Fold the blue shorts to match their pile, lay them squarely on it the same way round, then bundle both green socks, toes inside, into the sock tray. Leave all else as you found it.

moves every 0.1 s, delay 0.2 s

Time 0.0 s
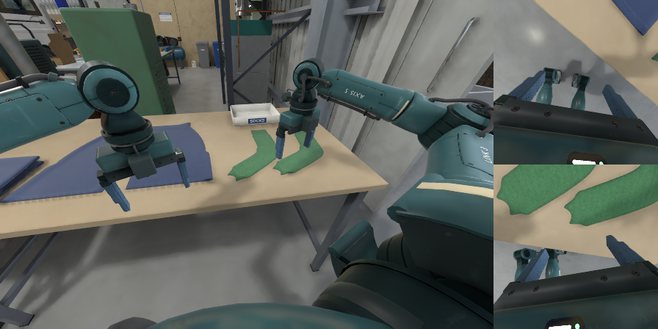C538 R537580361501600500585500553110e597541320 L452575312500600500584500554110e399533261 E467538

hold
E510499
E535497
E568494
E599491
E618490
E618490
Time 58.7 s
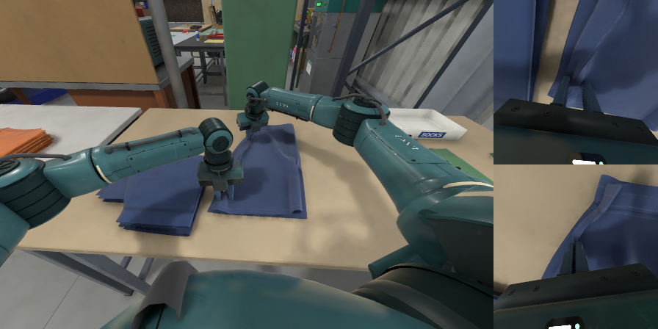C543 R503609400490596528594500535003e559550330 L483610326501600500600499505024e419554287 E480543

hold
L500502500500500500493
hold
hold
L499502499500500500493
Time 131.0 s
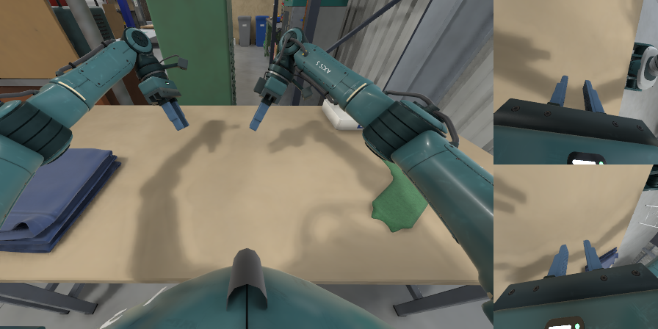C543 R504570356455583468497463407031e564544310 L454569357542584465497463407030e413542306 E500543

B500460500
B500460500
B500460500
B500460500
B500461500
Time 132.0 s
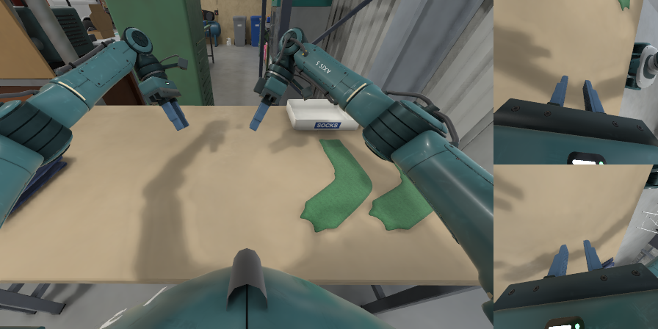C543 R504570356455583468497463407031e564544310 L454569357542584465497463407030e413542306 E500543

B500466500
B500468500
B500468500
B500469500
B500471500
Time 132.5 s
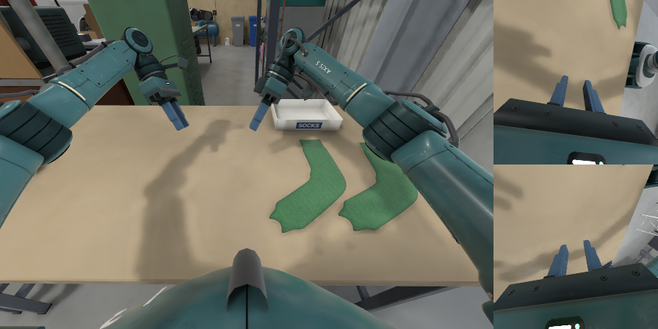C543 R504570356455583468497463407031e564544310 L454569357542584465497463407030e413542306 E500543

B500472500
B500473500
B500475500
B500476500
B500477500
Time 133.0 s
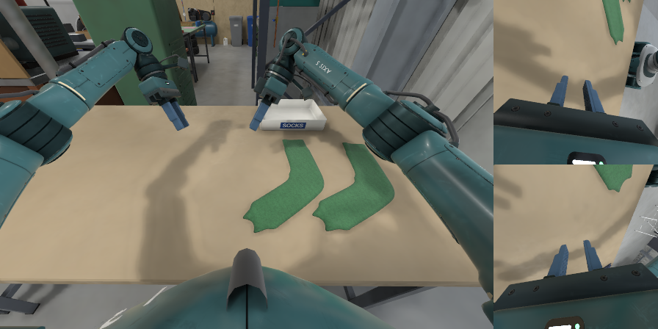C543 R504570356455583468497463407031e564544310 L454569357542584465497463407030e413542306 E500543

B500478500
B500481500
B500482500
B500484500
B500485500
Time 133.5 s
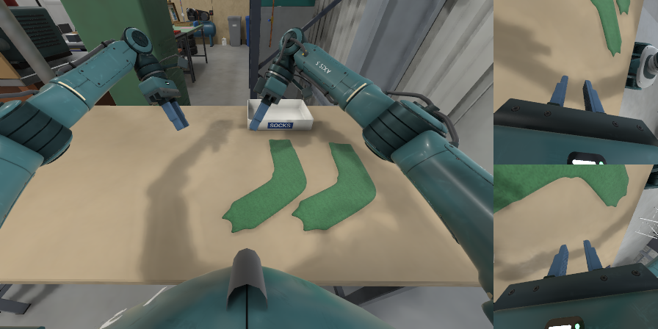C543 R504570356455583468497463407031e564544310 L454569357542584465497463407030e413542306 E500543

B500486500
B500488500
B500490500
B500492500
B500493500
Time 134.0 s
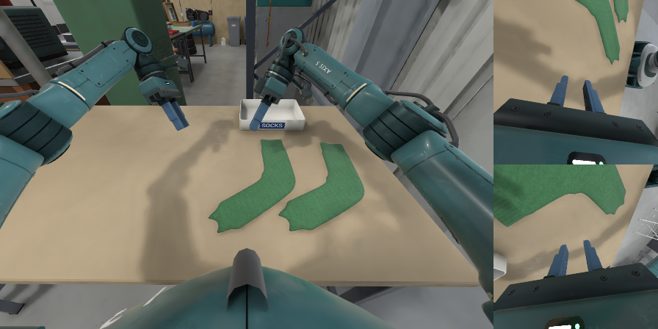C543 R504570356455583468497463407031e564544310 L454569357542584465497463407030e413542306 E500543

B500495500
B500497500
hold
hold
R510500504503493498520 L511500492501498502520e491498497
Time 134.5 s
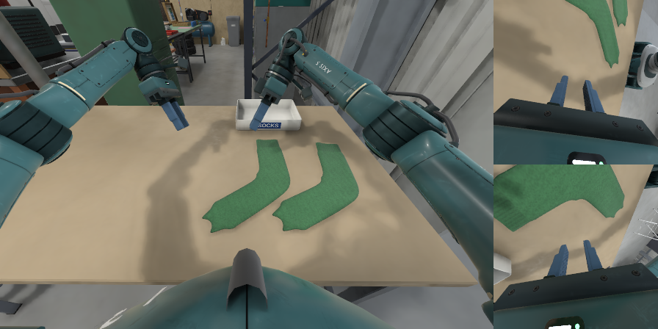C543 R504570356455583468497463407031e564544310 L454569357542584465497463407030e413542306 E500543

R519501508507486496500 L523500484501496505500e486497494
R523500510508483496500 L527500480502495505500
R523501510508482496500 L527501481502495505500
R523502509508483495500 L526502482501496505500
R523501509509483495500 L527502482501496505500
